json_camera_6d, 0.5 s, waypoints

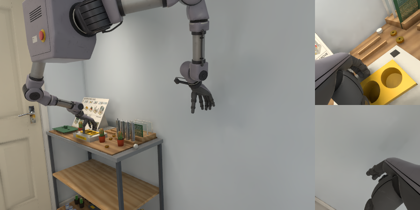R 210 22 1008, 4 99 14, 65 -13 75, 96, tips 15 -12 123, 26 105 124, 5 106 125, -16 106 122, -40 102 103. L -520 196 1525, 4 99 13, -65 13 -75, 79, tips 15 0 125, 25 -93 125, 5 -96 125, -15 -93 122, -36 -85 110. Base. Camera 453, -4 -99 -14
{"right": {"position": [0.210, 0.022, 1.008], "rotation": [-0.757, -0.065, 0.650, 0.653, -0.132, 0.746], "gripper": 0.096, "thumb": [0.015, -0.012, 0.123], "index": [0.026, 0.105, 0.124], "middle": [0.005, 0.106, 0.125], "ring": [-0.016, 0.106, 0.122], "little": [-0.040, 0.102, 0.103]}, "left": {"position": [-0.520, 0.196, 1.525], "rotation": [0.755, 0.058, -0.653, -0.654, 0.125, -0.746], "gripper": 0.079, "thumb": [0.015, 0.000, 0.125], "index": [0.025, -0.093, 0.125], "middle": [0.005, -0.096, 0.125], "ring": [-0.015, -0.093, 0.122], "little": [-0.036, -0.085, 0.110]}, "base": [0.000, 0.000, 0.000]}

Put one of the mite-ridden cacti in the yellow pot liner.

{"right": {"position": [0.209, 0.022, 1.008], "rotation": [-0.757, -0.065, 0.650, 0.653, -0.132, 0.746], "gripper": 0.096, "thumb": [0.015, -0.012, 0.123], "index": [0.026, 0.105, 0.124], "middle": [0.005, 0.106, 0.125], "ring": [-0.016, 0.106, 0.122], "little": [-0.040, 0.102, 0.103]}, "left": {"position": [-0.560, 0.114, 1.552], "rotation": [0.955, 0.005, -0.295, -0.293, 0.146, -0.945], "gripper": 0.064, "thumb": [0.015, -0.010, 0.125], "index": [0.024, -0.086, 0.125], "middle": [0.005, -0.086, 0.125], "ring": [-0.015, -0.085, 0.122], "little": [-0.036, -0.085, 0.109]}, "base": [0.000, 0.000, 0.000]}
